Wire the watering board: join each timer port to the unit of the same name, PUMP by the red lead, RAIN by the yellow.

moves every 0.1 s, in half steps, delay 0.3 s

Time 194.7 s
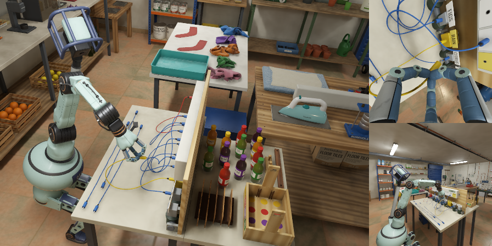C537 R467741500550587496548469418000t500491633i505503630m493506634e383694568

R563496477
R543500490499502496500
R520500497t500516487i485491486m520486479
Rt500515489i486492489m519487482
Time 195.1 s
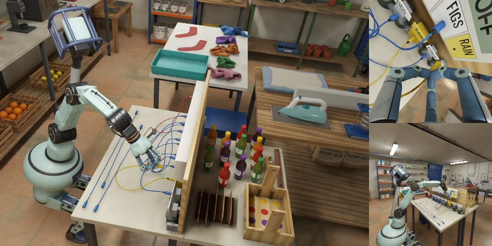C537 R489737485559579484517469406000t500491633i505503630m493506634e393701557

Rt500513490i488493490m517488484
hold
R507500498i488493490
R518498497
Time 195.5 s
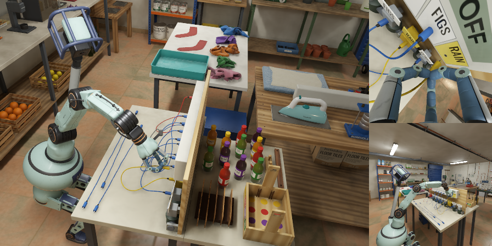C537 R494737483561578483515468406000t500491633i505503630m493506634e396704554

R522498496499500502500
R520498497
R516500496
R516500496
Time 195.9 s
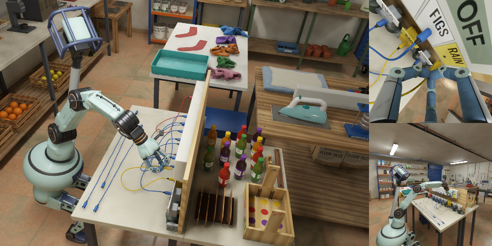C537 R495737483561578483515468406000t500491634i505503630m493506634e397705552

R520502497t500515488i486492488m519487482
R524504497t500516487i485491486m521486479
R526502495t500518486i483490484m523485477
R531504495
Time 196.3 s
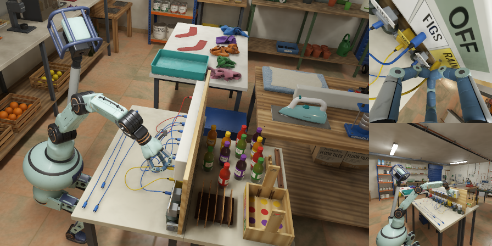C537 R499736482560578483515468406000t500491633i505503630m493506634e400708550

R526506495
hold
R526504497501502498500
hold
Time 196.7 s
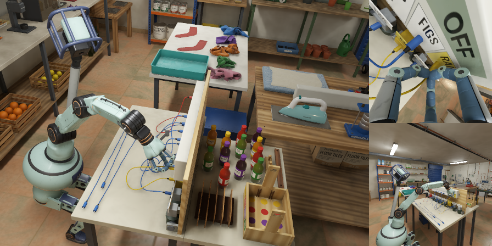C537 R501736482560579483516468406000t500490633i504502630m492505634e402711548

R520504497
R504506499
R500506500
R500506500
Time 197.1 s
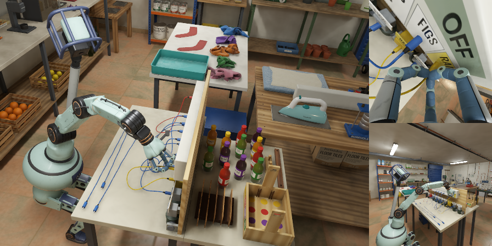C537 R501736482560578483515469406000t500489633i504502629m491505634e403711548

hold
hold
Rm524485476
Rm523485476
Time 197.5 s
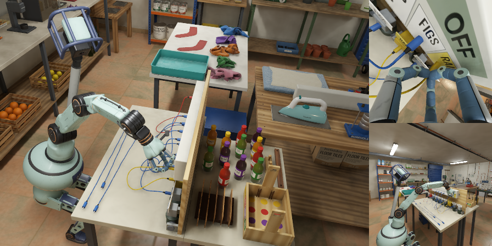C537 R501736482560578483515468406000t500491633i504502630m492506635e401709549

Rt500512490i490494490m517489483
Rt500501496i502501498m504496493
Rt500492499i511506502m494502497
Rt500492500i511507503m492503498
Rt500492501i510506504m491504500
Ri508505503m495503501
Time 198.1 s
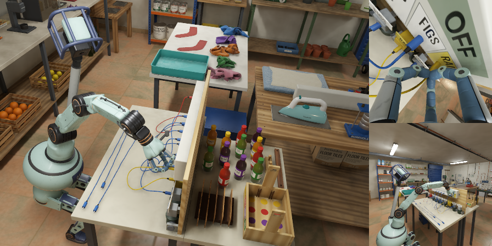C537 R501736482560578483515468406001t500490632i505503629m492506633e401709549

Rt500499500i503501501m498501501
R500498500
R498492499i501501501
R496486501
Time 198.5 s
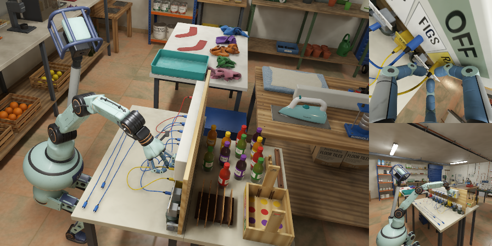C537 R501736482560578483515468406020t500482633i515509632m484509632e401709549

R493476502
R489472501
R465480504501506502500
R438494507505516504500
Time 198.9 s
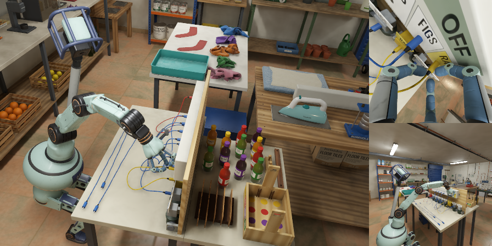C537 R500734482560578483515468406021t500482633i516509633m484509633e401709549

R410512507510532503500
R395534502513544506500
R389548501513552506500i500499500
R391556501511556505500
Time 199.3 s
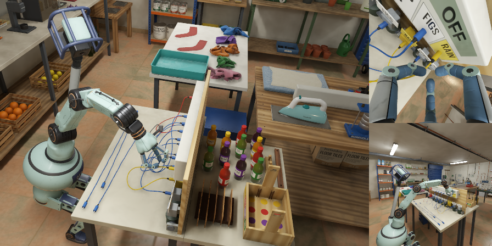C537 R490731483558579480507471405021t500482633i516509633m484509633e396704553

R392560499507558504500
R392560499505558504500
R392562497503558505500
R394562498499558504500
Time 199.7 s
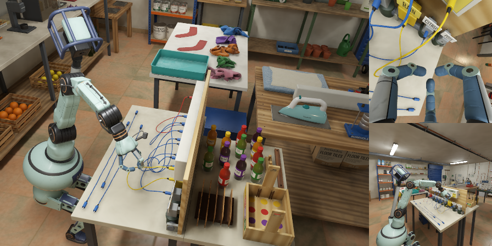C537 R469741483547583469474479406021t500482633i516509633m484509633e383694568

R394564498497556503500
R395564496497554503500
R395566494496552505500
R402568494496548507500
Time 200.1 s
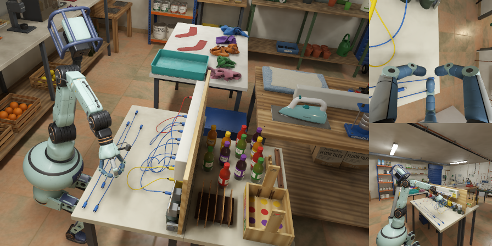C537 R442756482527583452434480428020t500482633i516509633m484509633e375690580

R414572493497542510500
R434570491499532510500
R461556491502520509500
R483540493500510506500
